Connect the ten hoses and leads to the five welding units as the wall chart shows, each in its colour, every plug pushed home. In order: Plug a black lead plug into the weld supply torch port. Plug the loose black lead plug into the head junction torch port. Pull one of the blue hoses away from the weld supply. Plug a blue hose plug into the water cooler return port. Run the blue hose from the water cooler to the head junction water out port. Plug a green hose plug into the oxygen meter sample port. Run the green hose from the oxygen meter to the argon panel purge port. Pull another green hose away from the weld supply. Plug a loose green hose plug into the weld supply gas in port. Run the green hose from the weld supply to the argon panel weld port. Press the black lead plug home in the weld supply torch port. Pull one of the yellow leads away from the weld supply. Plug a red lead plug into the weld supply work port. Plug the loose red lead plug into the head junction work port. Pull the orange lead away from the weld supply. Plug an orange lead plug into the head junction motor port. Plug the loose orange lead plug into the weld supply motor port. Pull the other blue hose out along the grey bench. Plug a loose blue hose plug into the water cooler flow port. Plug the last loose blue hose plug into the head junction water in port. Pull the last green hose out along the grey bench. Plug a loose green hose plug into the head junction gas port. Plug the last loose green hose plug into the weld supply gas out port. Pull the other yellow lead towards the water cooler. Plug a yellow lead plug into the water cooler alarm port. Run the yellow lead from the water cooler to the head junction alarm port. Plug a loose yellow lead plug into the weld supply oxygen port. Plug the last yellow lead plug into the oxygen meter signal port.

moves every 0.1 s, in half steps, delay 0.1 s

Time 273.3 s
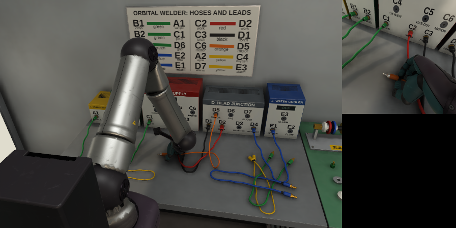C532 R487694473460591508520500598003t518533607i518560608m506543575r490541566l478539560e476567427

Rt499502500i500495500
Ri500495500
Rt500498500i500499500
Rt500501498i501497498m500500499r500500499l501501499
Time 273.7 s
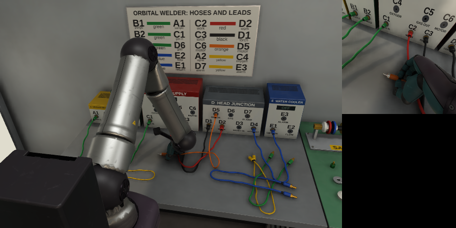C532 R487694473460591508520500598000t518535607i519556609m506543575r490541566l478539560e476567427

Rt500504498i501494497m500500497r500500497l501500497
Rt500505498l501500497
R501494496m500500497r500500497l501500497
R502486497m500500497r500500497l501500497
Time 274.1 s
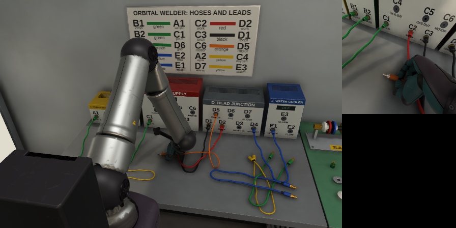C532 R487694473460591508520500598000t518535606i519555608m506543572r490541563l479539557e476567427

R502470497m500500497r500500497
R501458498t500504498i501496498m500500497r500500497l500500498
R499464497t500503499i500497499m500500497l500501499
Rm500501498r500501499
